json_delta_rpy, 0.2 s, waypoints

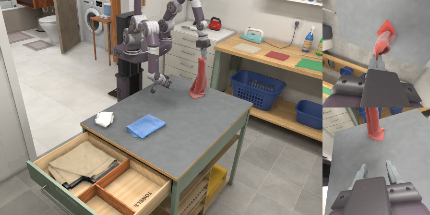R 373 -155 1008, 5 76 -65, 100 -7 0, 56. L 411 203 1133, 21 1 -98, -97 -7 -21, 5. Base. Camera 1362 -1584 1911, -51 69 -52, 79 61 4

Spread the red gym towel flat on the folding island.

{"right": {"position": {"x": 5.6, "y": 27.4, "z": -4.6}, "rotation": {"roll": -5.2, "pitch": -3.8, "yaw": -2.5}}, "left": {"position": {"x": -0.2, "y": 0.6, "z": 0.1}, "rotation": {"roll": -0.1, "pitch": 0.2, "yaw": -0.1}, "grip": 0.00}}
